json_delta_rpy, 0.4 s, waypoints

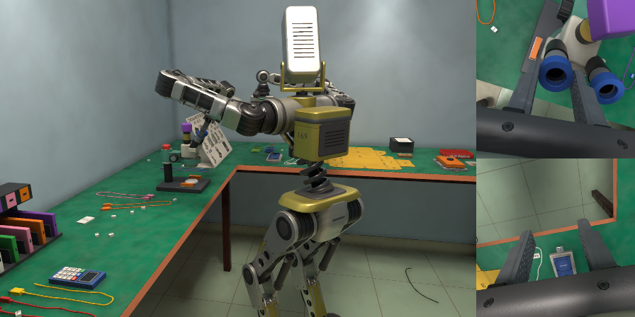R 461 -133 272, 0 0 -100, 69 73 0, 48. L 411 220 260, 37 37 -85, 80 -59 9, 35. Base. Camera -917 867 540, 82 -51 -26, -53 -85 -1

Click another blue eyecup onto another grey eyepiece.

{"right": {"position": {"x": 0.1, "y": 0.3, "z": -0.2}}, "left": {"position": {"x": 2.7, "y": 3.4, "z": -6.1}, "rotation": {"roll": -0.3, "pitch": 0.0, "yaw": 0.3}, "grip": 0.00}}
